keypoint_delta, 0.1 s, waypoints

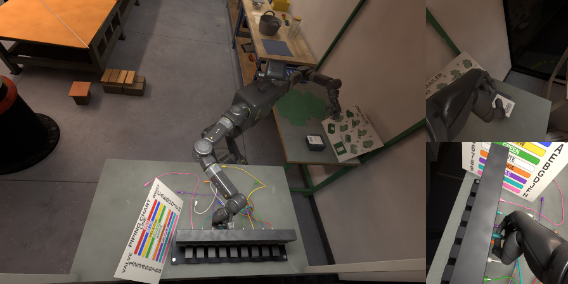R 212 1060 201, 35 86 -38, -89 43 17, 1, tips 15 35 106, 18 57 108, 7 45 63, -10 43 56, -22 42 51. L 944 893 910, -22 93 -29, -78 1 63, 14, tips 17 -27 106, 17 -68 108, 6 -44 74, -10 -41 66, -21 -39 60. Base. Camera 2057, 12 81 57, 99 -15 0

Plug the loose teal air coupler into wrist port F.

R500500495497501500505498498t506515493i503486491m500500500r501499501l501499500 L499499498496501503503501498t500500500i500500500m500500500r500500499l500500499 B500500501
